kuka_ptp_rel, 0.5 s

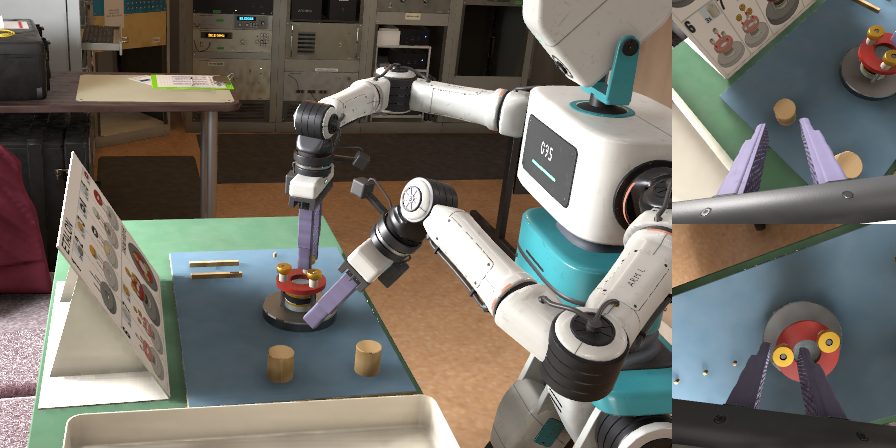R joints 92 36 -91 92 -88 90 -102, 497 -169 113, 0 0 -100, 37 93 0, 35. L joints 67 46 -63 120 -118 76 34, 509 105 151, 47 -33 -82, -57 -82 0, 41. Torso joints 359. Base. Camera 690 1236 766, -16 -91 -38, -99 14 7

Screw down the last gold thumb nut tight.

R: PTP_REL {A1 -0.66, A2 0.05, A3 0.92, A4 -0.04, A5 -0.39, A6 0.47, A7 -36.35}
